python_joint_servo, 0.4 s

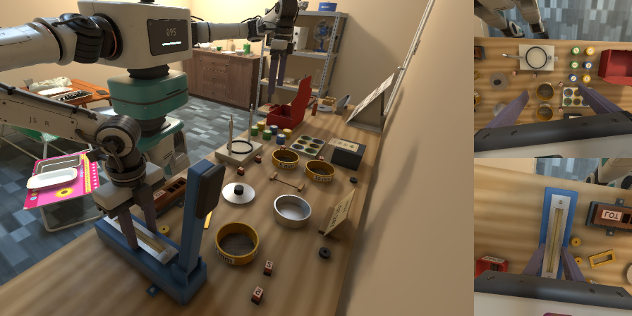R joints 57 87 -79 115 79 -70 40, 336 -428 74, 0 0 -100, 18 98 0, 42. L joints 93 46 -76 101 96 -106 56, 458 224 295, 0 0 -100, 0 100 0, 128. Torso joints 409. Base. Camera 662 -696 524, -30 80 -52, 92 38 5
right.servo_j([0.992, 1.519, -1.385, 2.003, 1.373, -1.230, 0.695])
right.gripper.move(0.042)
left.servo_j([1.632, 0.803, -1.330, 1.756, 1.668, -1.842, 0.971])
left.gripper.move(0.128)
torso.move(0.409)
base.move(0.000, 0.000, 0.000)

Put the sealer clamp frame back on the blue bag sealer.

right.servo_j([0.993, 1.521, -1.382, 2.005, 1.376, -1.234, 0.695])
right.gripper.move(0.057)
